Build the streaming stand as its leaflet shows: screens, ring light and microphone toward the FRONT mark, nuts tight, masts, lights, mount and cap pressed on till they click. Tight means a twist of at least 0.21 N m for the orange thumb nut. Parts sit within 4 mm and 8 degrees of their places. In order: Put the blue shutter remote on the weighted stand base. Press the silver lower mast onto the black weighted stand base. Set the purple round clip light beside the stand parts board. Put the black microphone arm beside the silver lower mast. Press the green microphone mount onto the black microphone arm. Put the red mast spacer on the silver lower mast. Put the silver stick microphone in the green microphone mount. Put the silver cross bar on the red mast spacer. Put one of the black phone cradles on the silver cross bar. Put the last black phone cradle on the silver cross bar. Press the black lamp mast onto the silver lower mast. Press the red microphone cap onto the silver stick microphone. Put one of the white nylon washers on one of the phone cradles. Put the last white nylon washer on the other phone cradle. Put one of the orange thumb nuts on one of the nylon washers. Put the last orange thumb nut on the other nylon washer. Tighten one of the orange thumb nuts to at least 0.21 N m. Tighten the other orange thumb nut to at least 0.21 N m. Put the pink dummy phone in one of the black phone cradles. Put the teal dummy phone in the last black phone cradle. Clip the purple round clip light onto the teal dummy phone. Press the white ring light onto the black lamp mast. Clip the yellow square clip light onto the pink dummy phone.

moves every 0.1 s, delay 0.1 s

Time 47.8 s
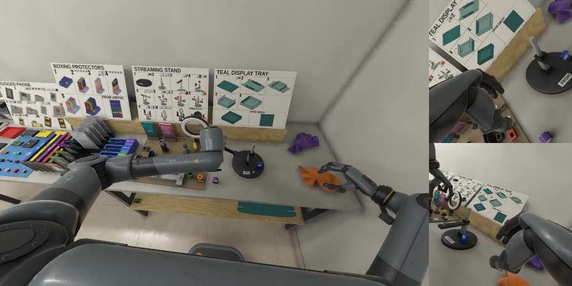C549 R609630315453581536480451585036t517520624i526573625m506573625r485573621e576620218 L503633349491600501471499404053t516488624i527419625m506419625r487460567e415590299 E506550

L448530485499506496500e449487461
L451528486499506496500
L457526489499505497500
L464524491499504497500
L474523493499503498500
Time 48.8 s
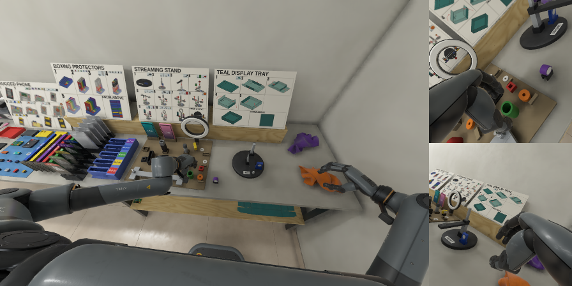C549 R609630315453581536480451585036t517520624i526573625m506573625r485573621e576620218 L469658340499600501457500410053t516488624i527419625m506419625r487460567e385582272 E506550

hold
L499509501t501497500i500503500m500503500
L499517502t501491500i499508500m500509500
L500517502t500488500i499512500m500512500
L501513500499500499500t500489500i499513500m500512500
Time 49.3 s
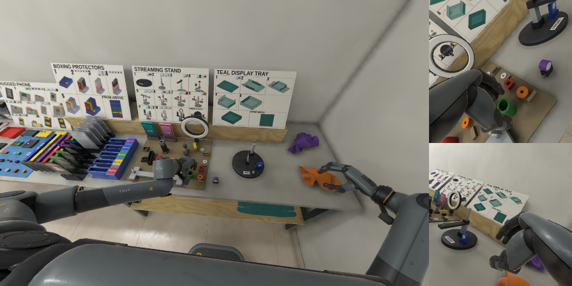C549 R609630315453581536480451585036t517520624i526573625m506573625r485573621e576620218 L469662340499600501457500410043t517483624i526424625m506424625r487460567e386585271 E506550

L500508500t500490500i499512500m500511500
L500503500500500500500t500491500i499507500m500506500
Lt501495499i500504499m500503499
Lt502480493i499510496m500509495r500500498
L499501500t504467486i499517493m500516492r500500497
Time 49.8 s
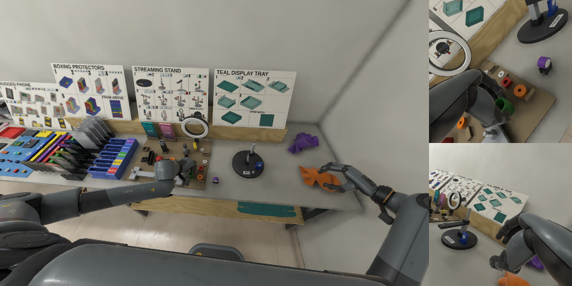C549 R609630315453581536480451585036t517520624i526573625m506573625r485573621e576620218 L469665341500600500457500410025t517476624i525434625m506433625r487460567e387587271 E506550

L499500500t504465485i499518493m500516492
Lt504465485i499518493m500517492r500500497
Li498519493r500500497
Lr500500497
Lr500500497
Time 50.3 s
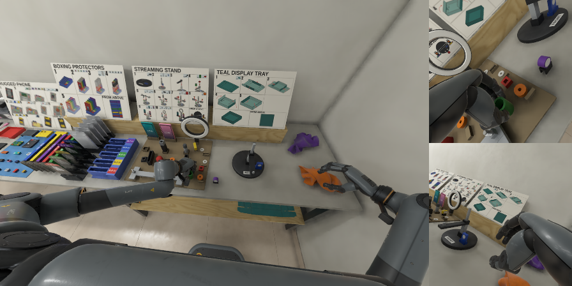C549 R609630315453581536480451585036t517520624i526573625m506573625r485573621e576620218 L469665341500600500457500410022t516473623i525435624m506434624r487460562e387587271 E506550

hold
Lt505466486i499518493r500499497
L501496500t505467487i499518494m500517493
L501490500
L505484499t505468487i499517494m500516493r500499499e498492505
L514479498e501494509
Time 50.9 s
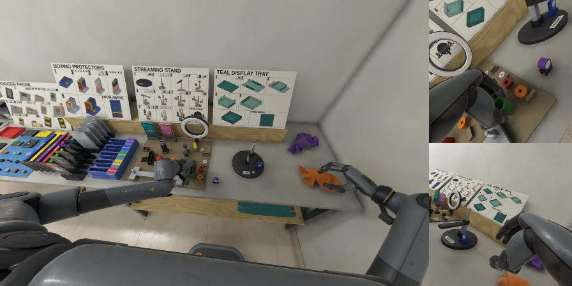C549 R609630315453581536480451585036t517520624i526573625m506573625r485573621e576620218 L469663341500600500457500410023t516473623i525435625m506434624r487459558e387586271 E506550

L527477498t505469488r500499499e508503513
L540478497e516512517
L548479496501500500500e524518521
L553479495e530520523
L555480495t505470488i499516494m500515493r500499500e536520525
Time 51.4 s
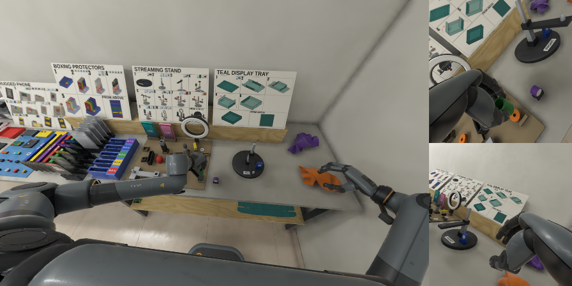C549 R609630315453581536480451585036t517520624i526573625m506573625r485573621e576620218 L486651339500600501457501410023t516474623i525435625m506434624r487458557e394589279 E506550

L555480495500501499500e540518525
L555481494e543515524
L555480495501500500500t505468488i499517494m500516493e547511524
L554480495t505467487e549508521
L551482495e547505518
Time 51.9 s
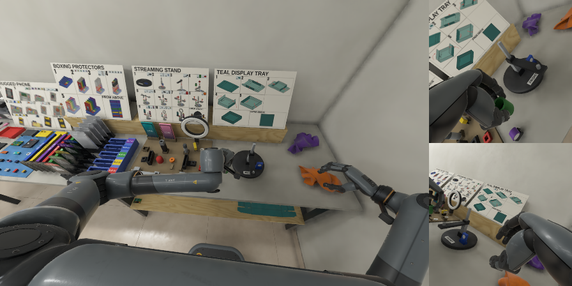C549 R609630315453581536480451585036t517520624i526573625m506573625r485573621e576620218 L517640336501600501457501410023t516474623i525435624m506434624r486457557e417598293 E506550

L546485495501500499500e543501514
L541488496
L534494497
L526501497
L516505498
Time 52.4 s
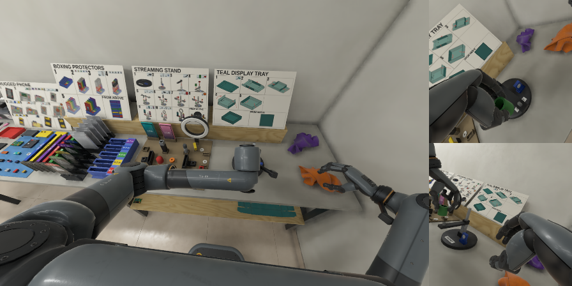C549 R609630315453581536480451585036t517520624i526573625m506573625r485573621e576620218 L541634333501600502457502410023t516474623i525435624m506434624r486457557e440599299 E506550

L507508499
L501508500
hold
hold
hold
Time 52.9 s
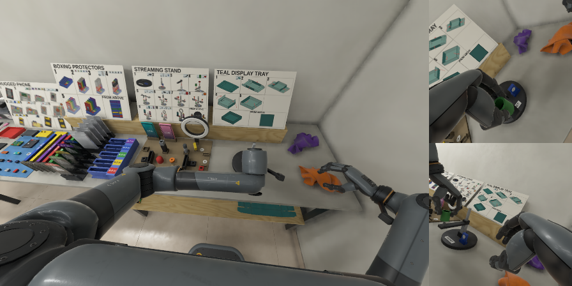C549 R609630315453581536480451585036t517520624i526573625m506573625r485573621e576620218 L546637332501600502457503410023t516474623i525435624m506434624r486457557e444600299 E506550

hold
hold
L500502500501500500500
L501504500502500500500
L502505499
L501505499
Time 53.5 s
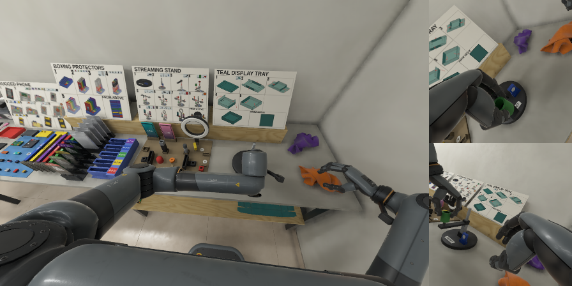C549 R609630315453581536480451585036t517520624i526573625m506573625r485573621e576620218 L546638333501600504457504410023t516474623i525435624m506434624r486457557e444600299 E506550

L500505500
L500505500
L500505500
L500506500
L500506500
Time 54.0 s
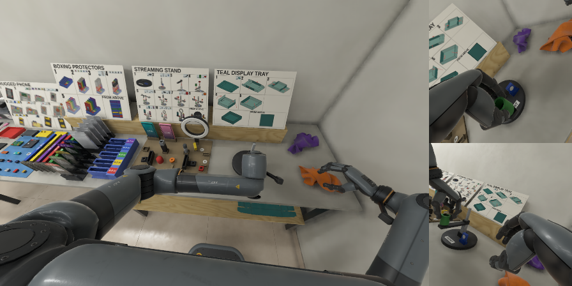C549 R609630315453581536480451585036t517520624i526573625m506573625r485573621e576620218 L547641333501600504457504410023t516474623i525435624m506434624r486457557e444601298 E506550

L500505500
L500503500
L499503500
L499503500
hold
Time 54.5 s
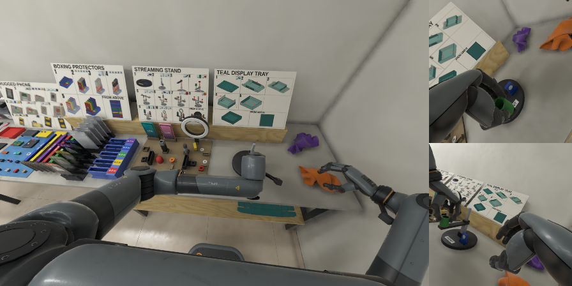C549 R609630315453581536480451585036t517520624i526573625m506573625r485573621e576620218 L547643333501600504457505410023t516474623i525435624m506434624r486457557e444602297 E506550

hold
L500501500
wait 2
L500500500t503482495i499509497m500508497
Lt500499500i500501500m500501500e500497504
L500499500t500501500i500499500m500499500
Lt500501500i500499500m500499500
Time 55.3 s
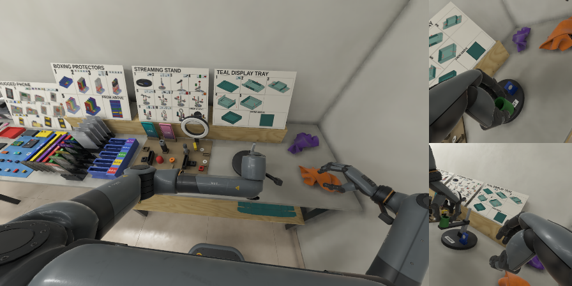C549 R609630315453581536480451585036t517520624i526573625m506573625r485573621e576620218 L547642333501600504457505410025t516475623i525434625m506433624r486457557e444601298 E506550

L500499500t500501500i500498500m500498500
L500497500t500502500i500497500m500498500
L500492500t500508500i501491500m500491500r500502504
L498486501500501500500t501509500i501490500m500490500r500502506
L490481503500506501500t501506500m500493500r500502507
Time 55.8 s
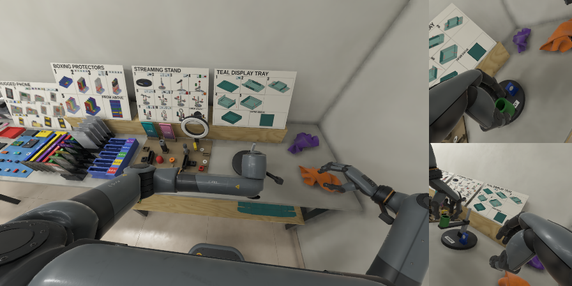C549 R609630315453581536480451585036t517520624i526573625m506573625r485573621e576620218 L547640332501600504457504410037t516481623i526427625m506427624r487458559e444600299 E506550

L479482506500512501500r500501505
L463495510499521500500r500501504
L451509513499528500500
L445518515499531500500e437472496
L444523515498532500500e444462498
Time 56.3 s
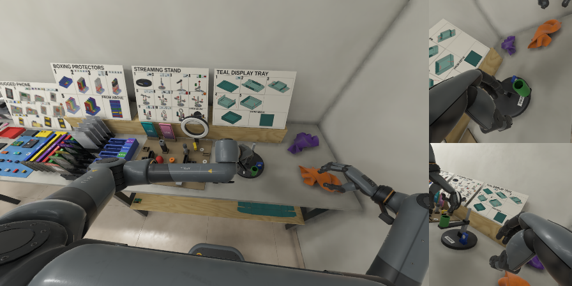C549 R609630315453581536480451585036t517520624i526573625m506573625r485573621e576620218 L529637338501600503427503431046t517485623i526422625m506422624r487460566e425594300 E506550

L445524515498532501500e456457500
L446523516499532501500e468455503
L449522516499529500500e481460506
L452520515499526500500e490471505
L457519514500524501500
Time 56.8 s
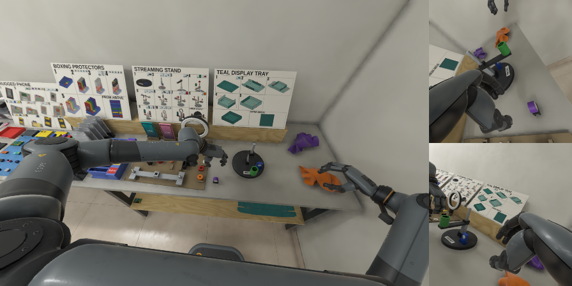C549 R609630315453581536480451585036t517520624i526573625m506573625r485573621e576620218 L499650346500600501401500483046t517485623i526422625m506422624r487460566e403572301 E506550

L462519512500522501500
L471519508499518501500
L479519505499513500500
L488517503500507500500
L495514501
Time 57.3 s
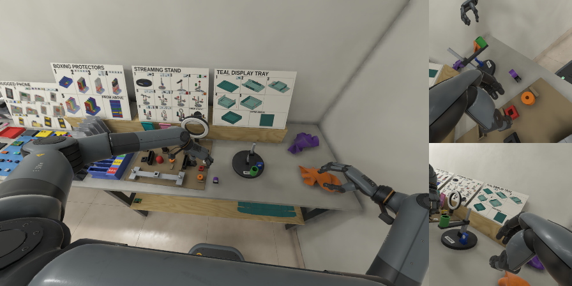C549 R609630315453581536480451585036t517520624i526573625m506573625r485573621e576620218 L483660351500600501401500517046t517485623i526422625m506422624r487460566e403572301 E506550

L499508501
L500503500500500501500
hold
hold
hold
L499507501501499500500t500499500i500501500m500501500
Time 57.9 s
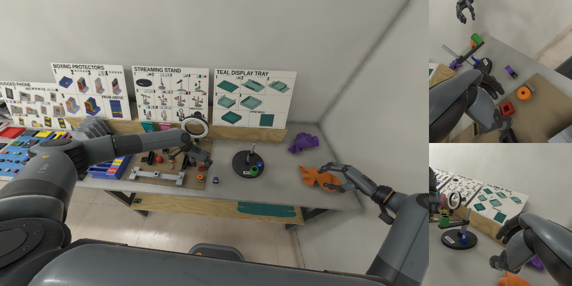C549 R609630315453581536480451585036t517520624i526573625m506573625r485573621e576620218 L482663351499600501402499518046t517485623i526422625m506422624r487460566e405574301 E506550

L499514501501498499500t500493500i499507500m500507500
L500515500t500488500i499512500m500512500
L500511501t500489500i499512500m500512500
L500506500t500490500i499511500m500511500
Lt500493500i499506500m500505500
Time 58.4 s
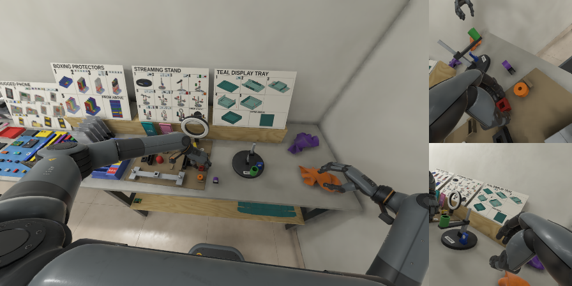C549 R609630315453581536480451585036t517520624i526573625m506573625r485573621e576620218 L482669352500600502401500516026t517475623i525432625m506432625r487460566e406578300 E506550

Lt500499499i500501499m500501499
Lt501493498i500503498m500502498r500499498
Lt502487496i500506498m500506497r500500497
L500500500t502486496
Lt501486496i499508498m500508497r500500497
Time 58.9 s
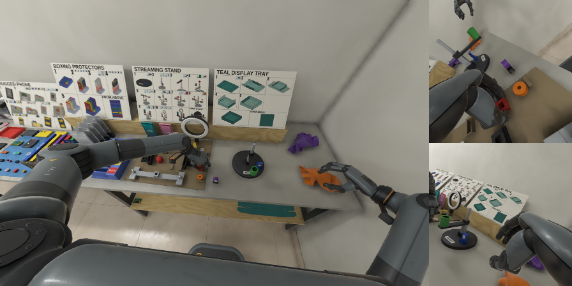C549 R609630315453581536480451585036t517520624i526573625m506573625r485573621e576620218 L482669351500600502401500516022t517473623i525435624m506435624r487459565e406578300 E506550

Li499509498r500500497
hold
Lr500500497
L500499500
L500494500
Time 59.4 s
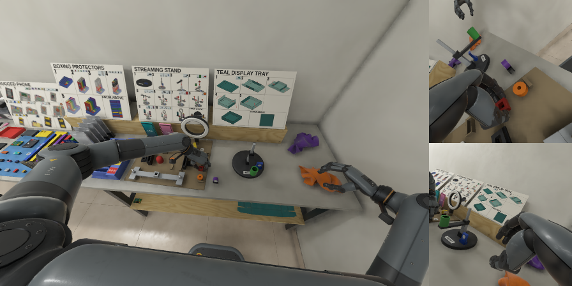C549 R609630315453581536480451585036t517520624i526573625m506573625r485573621e576620218 L482669351500600502401500516021t517473623i525436625m506436624r487460560e406578300 E506550

L501487500m500507498r500499498e496490502
L504477501e495486503
L510470502e496484504
L521466503r500499499
L533464504499499500500
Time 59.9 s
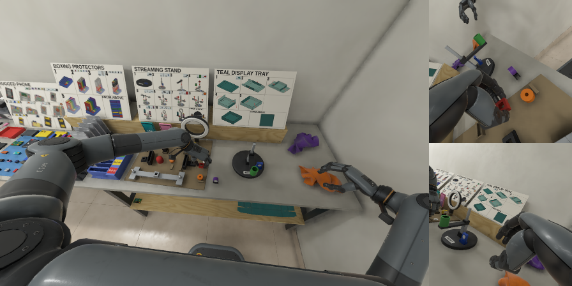C549 R609630315453581536480451585036t517520624i526573625m506573625r485573621e576620218 L484660352500600502401500516021t517473623i525436625m506436624r487459558e404573302 E506550

L542465506
L548467507500498500500
L550469507500498500500e529491519
L550470507500498500500e532489519
L550470507e534490517
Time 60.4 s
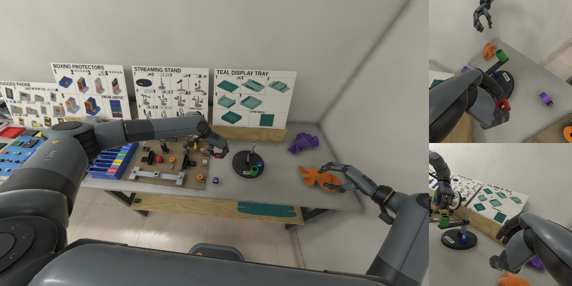C549 R609630315453581536480451585036t517520624i526573625m506573625r485573621e576620218 L508641355500600501401500513021t517473623i525436625m506436625r487458557e415567310 E506550

L550470507500499499500e536490515
L547471506500498499500e535491512
L544473506e534491509
L539477505500499500500
L534482505500499500500
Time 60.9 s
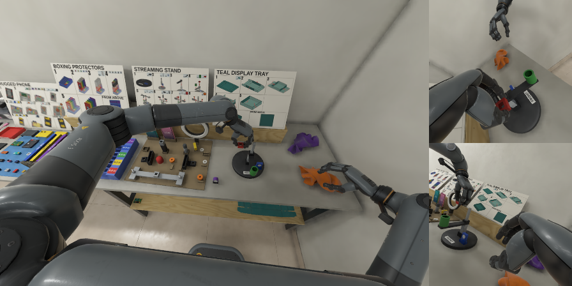C549 R609630315453581536480451585036t517520624i526573625m506573625r485573621e576620218 L534625358500600501401500510021t517473623i525436625m506436625r487458557e435562318 E506550

L529491504
L522499503501499500500
L512505501
L503507500
L499505500
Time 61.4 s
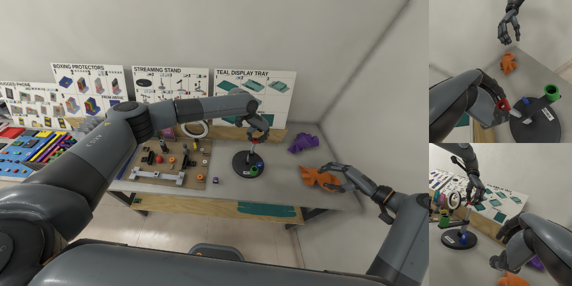C549 R609630315453581536480451585036t517520624i526573625m506573625r485573621e576620218 L548621360500600501400499509021t517473623i525436625m506436625r487458557e448561319 E506550

L499502500
Lt502486497r500499499
hold
hold
hold
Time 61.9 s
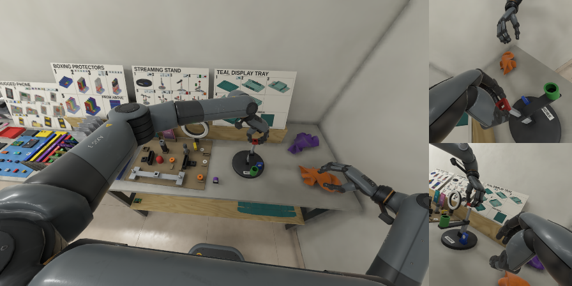C549 R609630315453581536480451585036t517520624i526573625m506573625r485573621e576620218 L548623360500600501400500509021t517473623i525436625m506436624r486457556e449562319 E506550

L501502500500501499500
L502504500501501498500
L501504500
L500504500
L500505500
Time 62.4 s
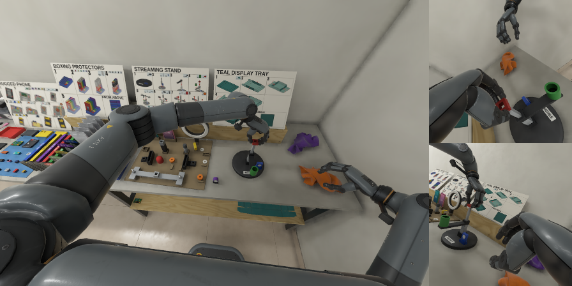C549 R609630315453581536480451585036t517520624i526573625m506573625r485573621e576620218 L549624360502600502400501510021t517473623i525436625m506436624r486457556e449563318 E506550

L500507500
L500513500
L500520500
L500523500
L500523499e506509498
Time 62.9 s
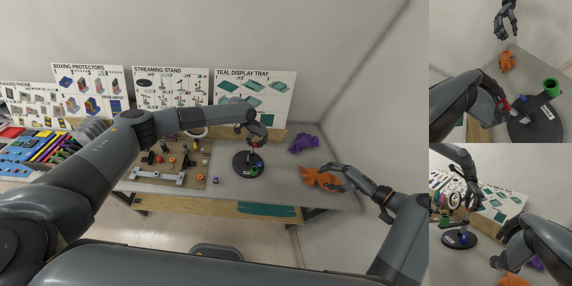C549 R609630315453581536480451585036t517520624i526573625m506573625r485573621e576620218 L549630360501600502400501510021t517473623i525436625m506436624r486457556e450566318 E506550

L500522499e506507498
L500522499
L500516500
L500508500
hold
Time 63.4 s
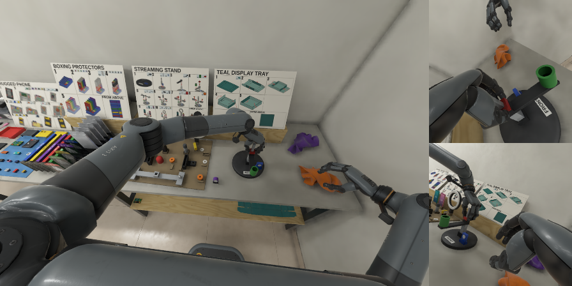C549 R609630315453581536480451585036t517520624i526573625m506573625r485573621e576620218 L549642360501600502400501510021t517474623i525436625m506436624r486457556e453571316 E506550

hold
Lt501492499i500504499m500503499
L500500500t500501500i500501500m500501500
Li500499500m500499500
L500499500t500501500i500498500m500498500
Lt500501500i500497500m500497500
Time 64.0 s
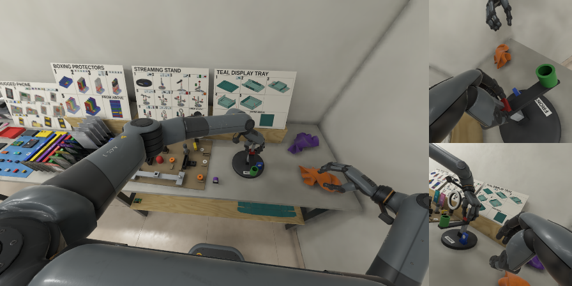C549 R609630315453581536480451585036t517520624i526573625m506573625r485573621e576620218 L549642360501600502400501510024t517476623i525435625m506435625r486457556e453571316 E506550

L500497500t500502500i500497500m500497500
L500491500t500509500i501490500m500491500r500502504
L500484500t500508500m500491500r500503506
L499473500t500504500r500502507
L499463500r500501506
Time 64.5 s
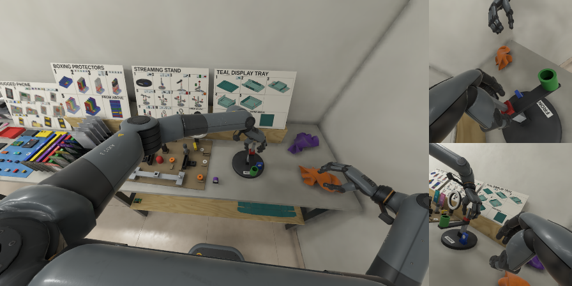C549 R609630315453581536480451585036t517520624i526573625m506573625r485573621e576620218 L549637360501600502400501510041t516483624i526425625m506425625r487459560e452570316 E506550

L497452501r500500505e488475506
L491447503e485472506
L473458506e473479503
L455477509e462489499
L444498512e459499495
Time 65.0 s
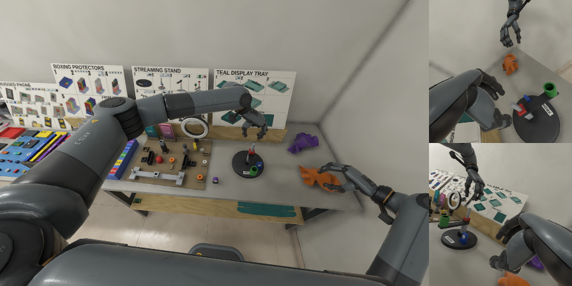C549 R609631315453581536480451585036t517520624i526573625m506573625r485573621e576620218 L540614362502600503400501509042t517482624i526424625m506424625r487460566e442558319 E506550

L440515513499500501500e462506492
L440522512e465509490
L442523512e467508488
L443522512e470507487
L442522512499500501500e474507487
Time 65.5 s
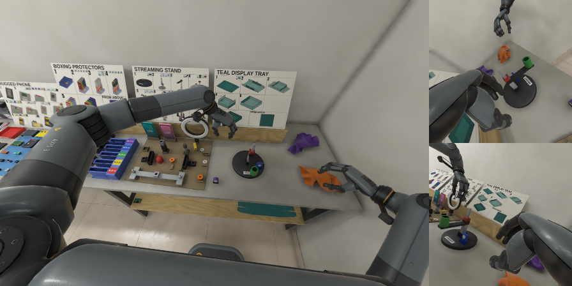C549 R609630315453581536480451585036t517520624i526573625m506573625r485573621e576620218 L508622369501600502400501509042t517482624i526424625m506424625r487460566e421560314 E506550

L441522512e478506488
L442522512
L444521512
L446521511
L452520510499499501500
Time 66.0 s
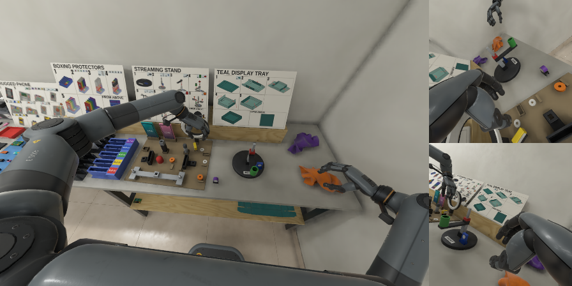C549 R609630315453581536480451585036t517520624i526573625m506573625r485573621e576620218 L477634376501600501400501509042t517482624i526424625m506424625r487460566e409564307 E506550

L460519508
L471518506e501505499
L480519504e504505501
L490516502
L496512501
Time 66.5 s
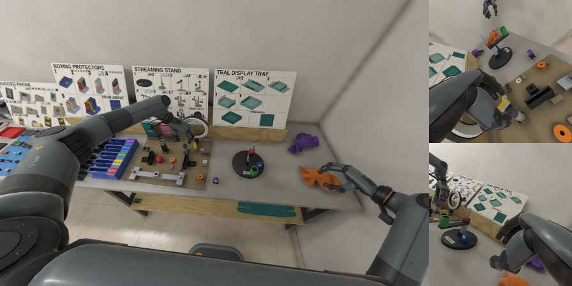C549 R609630315453581536480451585036t517520624i526573625m506573625r485573621e576620218 L459645379500600500400500509042t517483624i526424625m506424625r487460566e408568305 E506550

L500506500
hold
hold
hold
L499508501t500494500i499506500m500506500
L499516501t500489500i499512500m500511500
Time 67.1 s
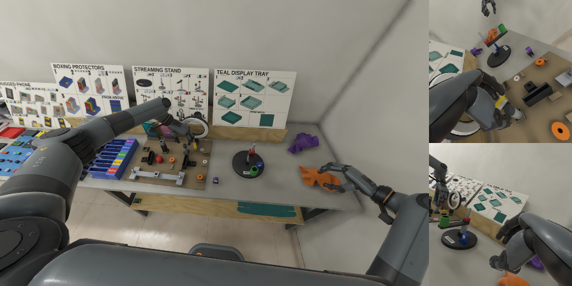C549 R609630315453581536480451585036t517520624i526573625m506573625r485573621e576620218 L459647379500600501400500509042t517483624i526424625m506424625r487460566e409570306 E506550

L500519500500500501500t500488500i499513500m500512500
L500518501t500489500i499509500m500512500
L500513500t500497500i499507500m500506500
L500506500t500501500i500502500m500502500
L500503499t502487496i499508497m500505497r500500499
